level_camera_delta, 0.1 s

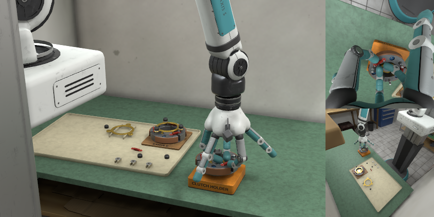R 139 605 1166, 0 100 0, -50 0 87, 18, tips 0 -17 132, 107 -35 134, 10 14 133, -10 13 133, -112 -36 130. Base. Camera 667, -1 37 93, 100 2 0

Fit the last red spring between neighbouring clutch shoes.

R500500500500500500501t500500500i504499496m500500501r500500501l499499499
